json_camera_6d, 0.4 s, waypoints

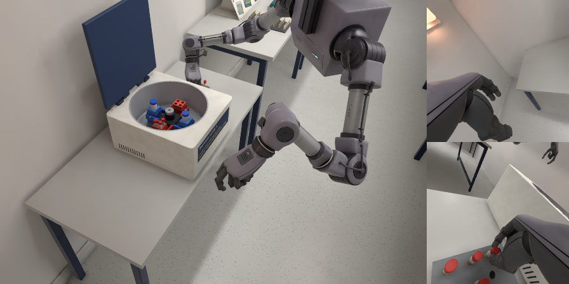R -89 -280 1819, -4 70 71, 22 70 -68, 4, tips 15 32 124, 21 59 125, 5 43 74, -11 40 66, -27 38 59. L 62 112 992, -4 71 71, 95 -20 25, 62, tips 15 -8 125, 24 -85 125, 5 -85 126, -11 -40 66, -27 -38 59. Base. Camera 1183, 4 -70 -71
{"right": {"position": [-0.089, -0.280, 1.819], "rotation": [0.974, -0.136, 0.183, 0.225, 0.701, -0.677], "gripper": 0.004, "thumb": [0.015, 0.032, 0.124], "index": [0.021, 0.059, 0.125], "middle": [0.005, 0.043, 0.074], "ring": [-0.011, 0.040, 0.066], "little": [-0.027, 0.038, 0.059]}, "left": {"position": [0.062, 0.112, 0.992], "rotation": [-0.316, -0.679, 0.663, 0.948, -0.200, 0.248], "gripper": 0.062, "thumb": [0.015, -0.008, 0.125], "index": [0.024, -0.085, 0.125], "middle": [0.005, -0.085, 0.126], "ring": [-0.011, -0.040, 0.066], "little": [-0.027, -0.038, 0.059]}, "base": [0.000, 0.000, 0.000]}

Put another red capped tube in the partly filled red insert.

{"right": {"position": [-0.088, -0.292, 1.807], "rotation": [0.974, -0.136, 0.183, 0.225, 0.701, -0.677], "gripper": 0.000, "thumb": [0.016, 0.044, 0.121], "index": [0.021, 0.049, 0.121], "middle": [0.005, 0.043, 0.069], "ring": [-0.011, 0.040, 0.060], "little": [-0.027, 0.038, 0.055]}, "left": {"position": [0.062, 0.112, 0.992], "rotation": [-0.316, -0.679, 0.663, 0.948, -0.200, 0.248], "gripper": 0.062, "thumb": [0.015, -0.008, 0.125], "index": [0.024, -0.085, 0.125], "middle": [0.005, -0.085, 0.126], "ring": [-0.012, -0.040, 0.066], "little": [-0.027, -0.038, 0.059]}, "base": [0.000, 0.000, 0.000]}
